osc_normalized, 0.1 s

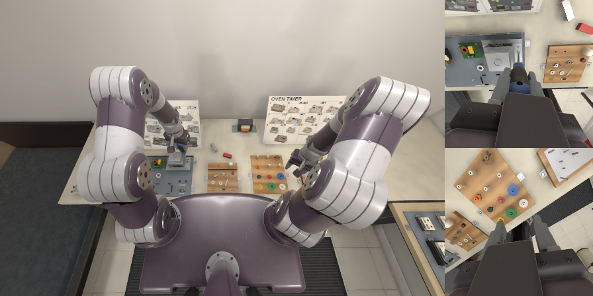R 309 -330 208, 0 0 -100, -47 -88 0, 52. L 422 191 217, -1 0 -100, -23 -97 0, 32. Base. Camera 32 -1 908, 48 0 -87, -1 -100 0

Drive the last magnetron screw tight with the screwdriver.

[0.000, 0.000, 0.000, 0.000, 0.000, 0.000, -0.11, 0.002, 0.010, 0.001, 0.000, 0.002, 0.332, 1.00, 0.000, 0.000, 0.000]
